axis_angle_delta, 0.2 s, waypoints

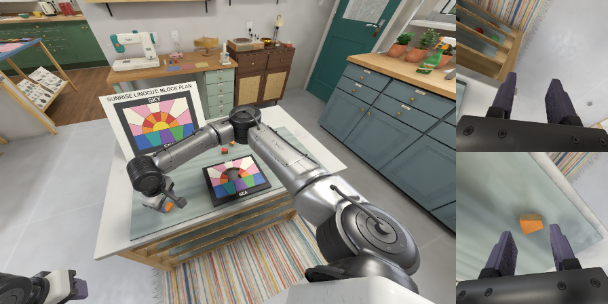R 506 -159 812, 0 0 -100, -23 97 0, 47. L 520 131 821, 0 1 -100, 35 94 1, 42. Base. Head -60 47. Camera 199 -69 1322, 34 -59 -74, -87 -50 0

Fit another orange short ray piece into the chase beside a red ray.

right position: 0.0 0.0 -0.6; rotation: 0.51 -0.77 -0.37 0.1
left position: 0.0 0.0 0.0
base: 0.0 0.0 0.0
head: 0.2 0.0
